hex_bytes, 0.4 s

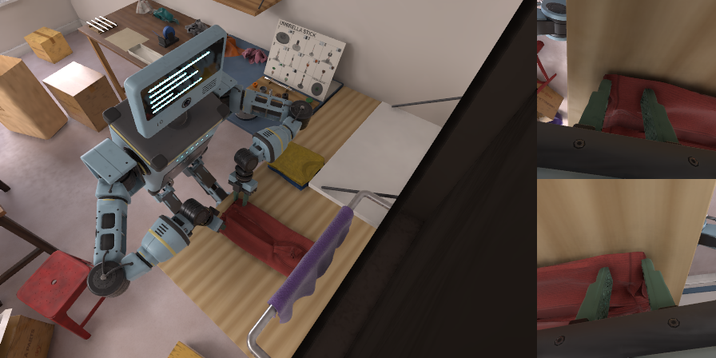R -238 1055 539, 21 95 25, -82 3 57, 35. L -159 1055 648, -20 94 -28, 82 1 -57, 35. Base. Camera 1854, -3 81 58, 100 4 0

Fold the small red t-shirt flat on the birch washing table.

7FE7FF820800800800AEC803804833800800800ADD800800800
